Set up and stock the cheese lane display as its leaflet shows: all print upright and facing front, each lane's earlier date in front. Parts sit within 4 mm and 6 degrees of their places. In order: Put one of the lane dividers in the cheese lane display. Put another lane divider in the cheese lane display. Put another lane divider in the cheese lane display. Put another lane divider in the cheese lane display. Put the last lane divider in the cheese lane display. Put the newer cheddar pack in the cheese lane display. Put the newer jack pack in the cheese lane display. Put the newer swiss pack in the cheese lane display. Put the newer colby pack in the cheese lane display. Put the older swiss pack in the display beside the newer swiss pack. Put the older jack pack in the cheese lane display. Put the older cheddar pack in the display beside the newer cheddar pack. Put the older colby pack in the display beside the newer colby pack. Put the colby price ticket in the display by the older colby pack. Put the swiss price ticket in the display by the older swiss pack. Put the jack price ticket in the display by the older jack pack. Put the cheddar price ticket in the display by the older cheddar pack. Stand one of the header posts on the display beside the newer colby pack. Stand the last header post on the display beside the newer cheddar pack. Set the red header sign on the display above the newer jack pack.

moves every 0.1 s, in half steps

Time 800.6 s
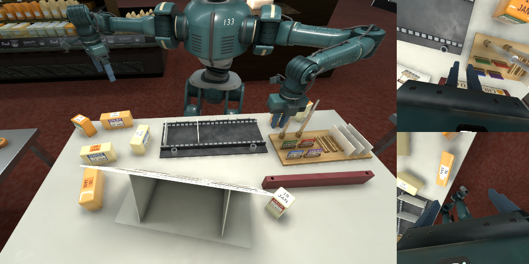C547 R400595422500600500430500572110e385565491 L571616363499600500600501508018e634560403

L611504492
L612506495
L612508497
L611510498
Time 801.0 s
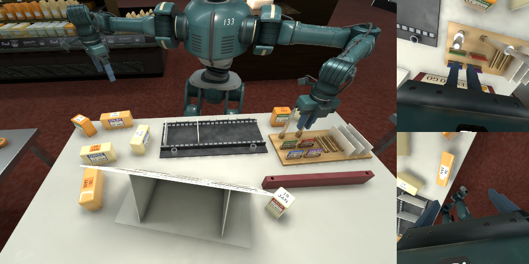C547 R400595422500600500430500572110e385565491 L595617362499600500600501508018e644563419

L610512502501498498500
L609516506
L608518508
L610518509
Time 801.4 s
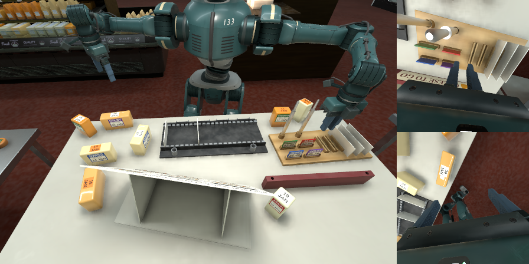C547 R400595422500600500430500572110e385565491 L618620363500600500600500509018e648565431

L608522510
L601530512e503508537
L581536510e503508526
L548534506500498500500e500506513
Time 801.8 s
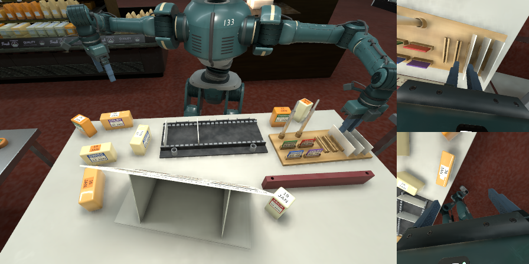C547 R400595422500600500430500572110e385565491 L638626366500600500600500509018e649566439

L520526502e499502504
hold
hold
hold
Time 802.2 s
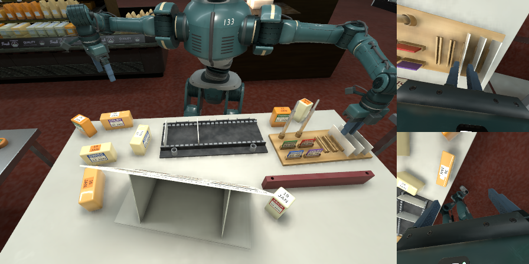C547 R400595422500600500430500572110e385565491 L641630366500600500600500510018e649566440

L500500500
hold
L500502500
L500512500
L498524499498502499500
L498538499
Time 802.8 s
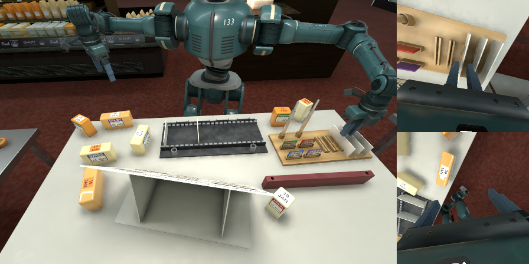C547 R400595422500600500430500572110e385565491 L641632366500600500600500509018e649566439

L499544502
L502538501
L500528500
L498514499
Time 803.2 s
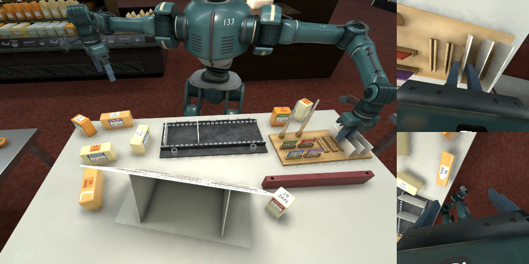C547 R400595422500600500430500572110e385565491 L641639366500600500600500509018e649566438

hold
hold
L500500500500500500482
hold
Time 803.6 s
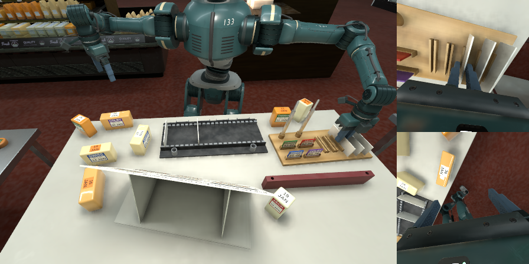C547 R400595422500600500430500572110e385565491 L641641366500600499600500509010e649566438

hold
hold
L500498500
L500486500
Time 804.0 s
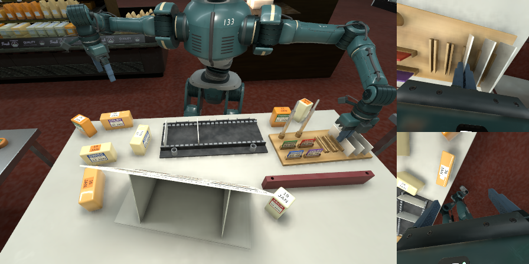C547 R400595422500600500430500572110e385565491 L641640366500600499600500509002e649566438

L498470499
L487450494
L471438487
L442444476
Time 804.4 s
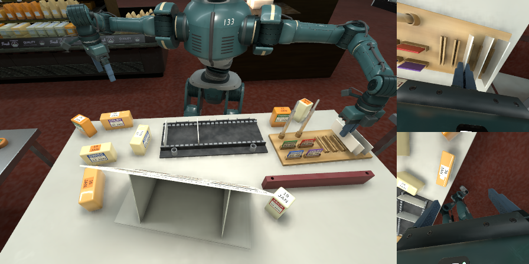C547 R400595422500600500430500572110e385565491 L637630364500600499600500509002e649566438

L418458467
L403470462
L398476463
L397480468
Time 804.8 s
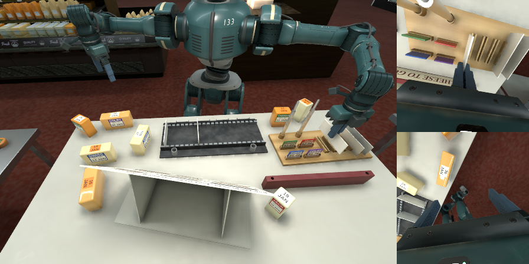C547 R400595422500600500430500572110e385565491 L617623356500600500600500509002e646564427

L396484472500502500500
Re500502500 L394486478e472486435
L395488482e467482436
L393486488
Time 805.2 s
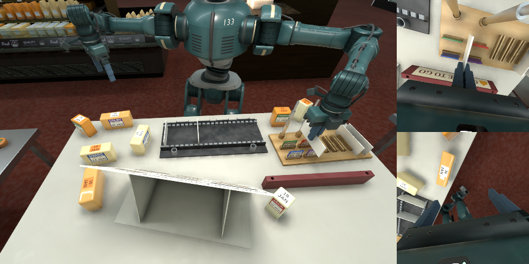C547 R400595422500600500430500572110e385565491 L594621352501600500600499508002e641562413

L392490496
L391494502499502502500
L391498507
L393500513
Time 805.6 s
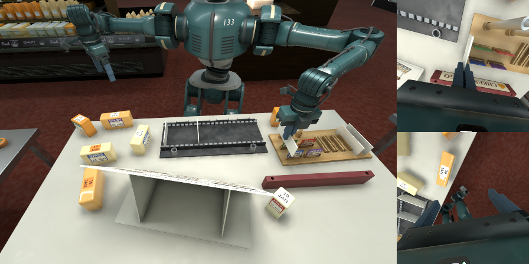C547 R400595422500600500430500572110e385565491 L572619352500600500600500507002e632560400

L394502520e444490443
L393504528e443488447
L396506533500502500500e440490450
Re499498502 L398510538
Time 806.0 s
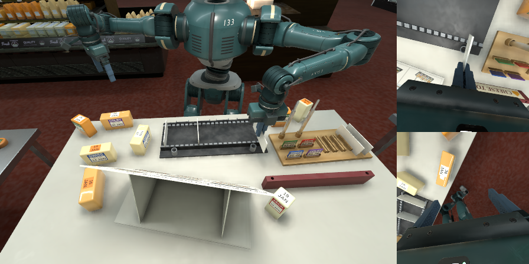C547 R400595422500600500430500572110e385566491 L549621358500600500600500506002e620558388

L401510543
L404512548
L406518553
L408518555499502502500
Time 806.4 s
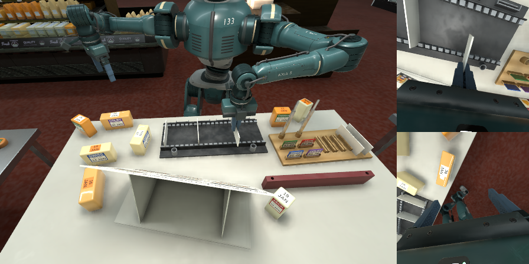C547 R400595422500600500430500572110e385565491 L529624368500600500600500506002e604558379

L413520559
L419526559
L427532555
L449534537
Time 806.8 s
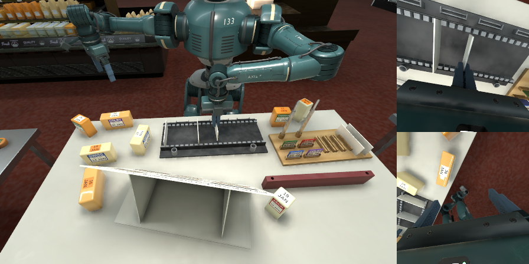C547 R400595422500600500430500572110e385565491 L513629380500600500600500505002e588562373

L475530520
L492520506
hold
L500500500
hold
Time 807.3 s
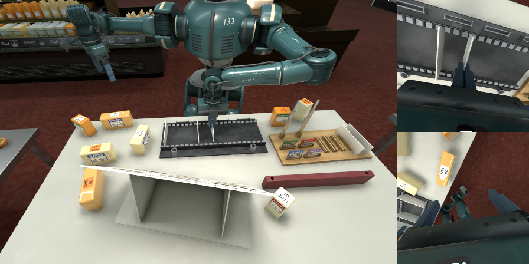C547 R400595422500600500430500572110e385565491 L511633382500600500600500505002e584564373

hold
L502508499e501498498
L502516499502502501500e500500500
L501524498e500508500
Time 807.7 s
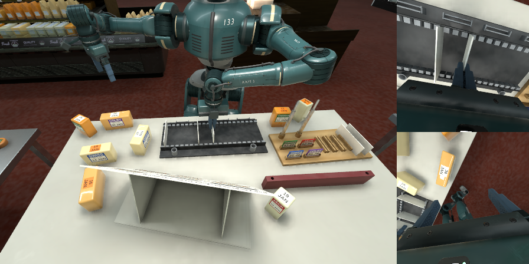C547 R400595422500600500430500572110e385565491 L511635381500600501600500505002e584564373

L501526498
L500526500
L499522502
L502520501
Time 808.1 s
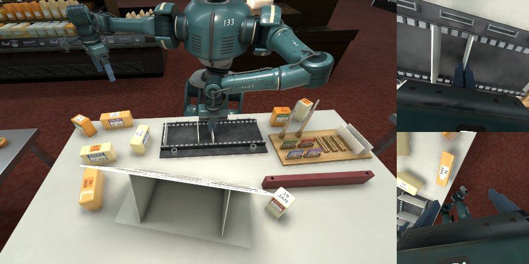C547 R400595422500600500430500572110e385565491 L511640381499600501600501505002e584567373

L500516500
L500510500
hold
hold
L500502500500500500516
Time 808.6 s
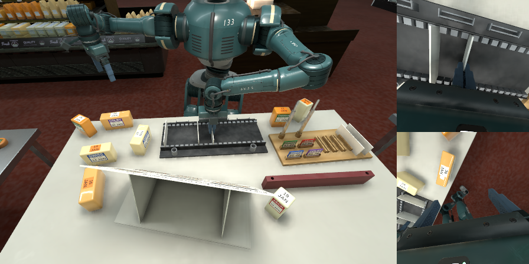C547 R400595422500600500430500572110e385565491 L511642381500600501600500505002e583568373

hold
hold
hold
hold
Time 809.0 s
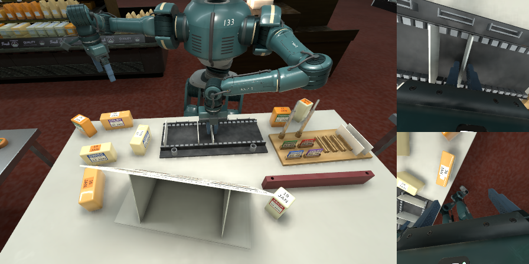C547 R400595422500600500430500572110e385565491 L511642381500600501600500505018e583568373

hold
L500490500
L500476500
L500460500
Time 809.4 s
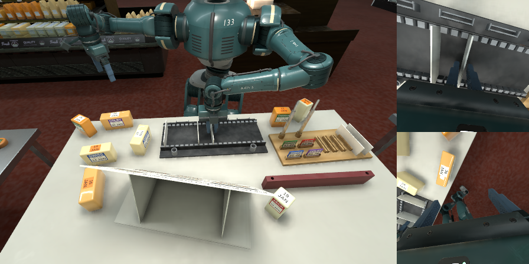C547 R400595422500600500430500572110e385565491 L511640381499600501600501505018e583567373

L502448501
L514442490500490500500
L537444474500474500500
L561456458500458500500
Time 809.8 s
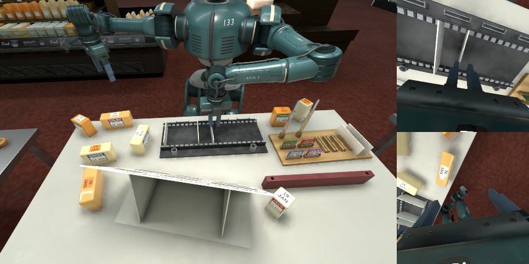C547 R400595422500600500430500572110e385565491 L514628379499600500599501513018e588562373

L579476447500446500500e583486523
L589492441500438500500e581488529
L595500441501434498500
L596500446501432498500
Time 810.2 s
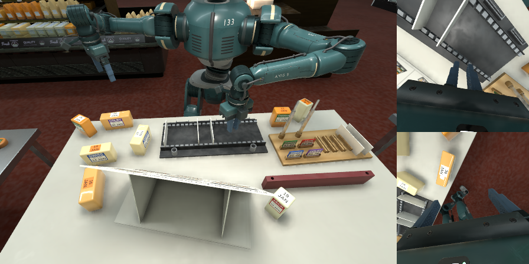C547 R400595422500600500430500572110e385565491 L532625367499600500585500553018e606559379

L597500448501432498500
L600500453500432500500
L603500458500430500500
L605500465499430498500
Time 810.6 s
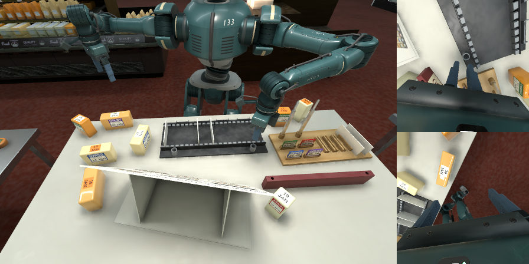C547 R400595422500600500430500572110e385565491 L551625359499600501554500584018e621561389

L606500470499430498500e556500550
L608498476500428500500e553500554
L608498481500428500500e551500558
L608500487501428498500
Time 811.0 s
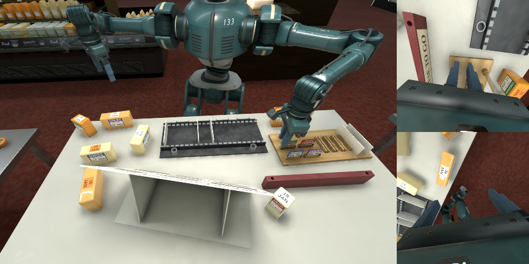C547 R400595422500600500430500572110e385565491 L576625353499600501498499600018e633561401

L609500492499428498500
L609500498499428498500
L610500504500430500500
L610500509500430500500
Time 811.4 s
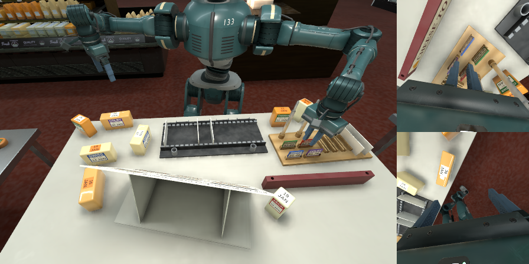C547 R400595422500600500430500572110e385565491 L599625352499600500448499586018e641563414

L609500514501430498500
L609500521501430498500
L608500525501432498500
L606500528498434499500
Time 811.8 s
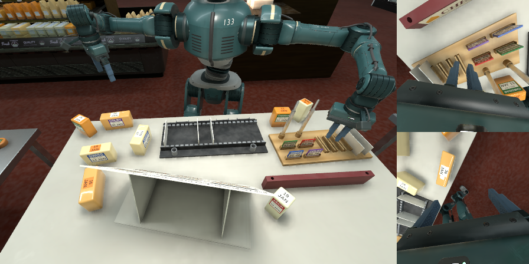C547 R400595422500600500430500572110e385565491 L619625355500600501416499555018e646564426

L605500532498436499500
L602504535501436498500
L597510538501440498500e507508546
Re499496502 L577518530501452498500e505512537
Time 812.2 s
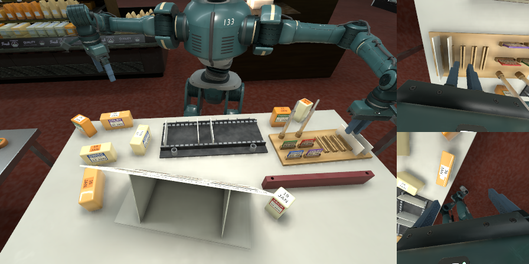C547 R400595422500600500430500572110e385565491 L643626364500600500400500505018e649566438

L547524518500470500500
L521522506500486500500
L507514504
hold
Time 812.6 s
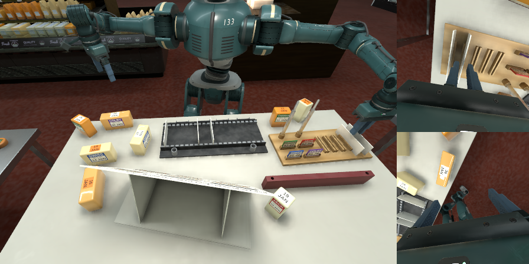C547 R400595422500600500430500572110e385565492 L650630366500600500400500491018e649567441

hold
hold
hold
L498512499
L496526501498502501500
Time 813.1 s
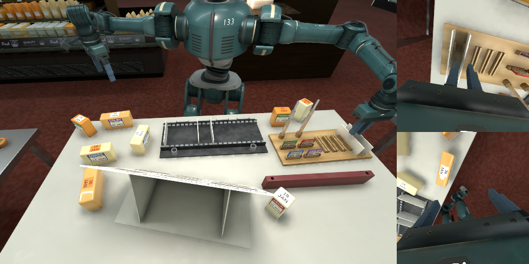C547 R400595422500600500430500572110e385565492 L650631366500600500400500491018e649567440

L498538501
L499542502499500502500
L500538500
L500528500
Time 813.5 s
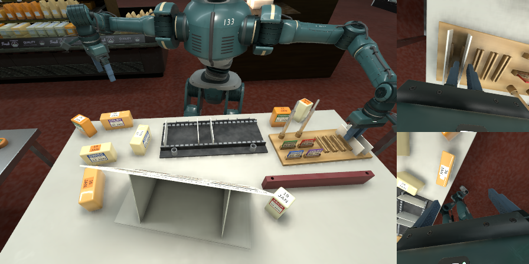C547 R400595422500600500430500572110e385565492 L649639366499600500400499491018e649567439

L502516501
hold
L500500500
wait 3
L500500500500500500482
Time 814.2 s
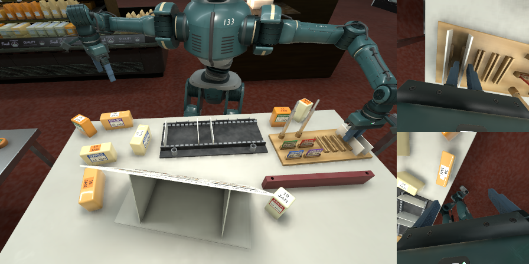C547 R400595422500600500430500572110e385565492 L649641366499600499400499491018e649566439

hold
hold
hold
hold
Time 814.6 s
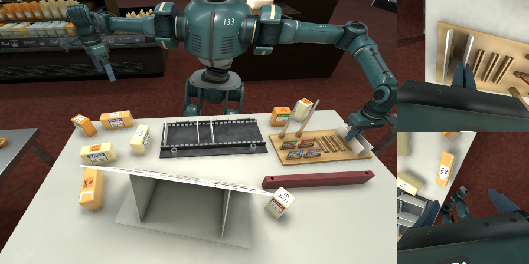C547 R400595422500600500430500572110e385565492 L649641366499600499400499491002e649566439

hold
L500492500
L500478500
L496456499
L493436496
